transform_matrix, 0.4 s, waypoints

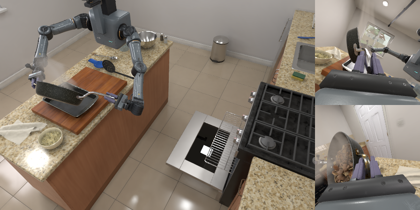R 762 -37 1182, 67 74 2, 73 -66 -18, 19. L 607 460 1191, 21 -94 26, -94 -13 30, 20. Base. Camera 1288 1261 2130, -59 -37 -72, -52 86 -2
right matrix: 0.118 0.732 0.671 0.762 -0.134 -0.658 0.741 -0.037 0.984 -0.177 0.020 1.182; gripper: 0.019
left matrix: 0.249 -0.945 0.214 0.607 0.310 -0.132 -0.942 0.460 0.918 0.300 0.260 1.191; gripper: 0.020
base: 0.000 0.000 0.000

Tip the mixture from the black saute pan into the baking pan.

right matrix: 0.068 0.740 0.669 0.773 -0.147 -0.656 0.740 -0.037 0.987 -0.149 0.064 1.187; gripper: 0.000
left matrix: 0.194 -0.957 0.216 0.619 0.304 -0.150 -0.941 0.458 0.933 0.248 0.262 1.192; gripper: 0.001
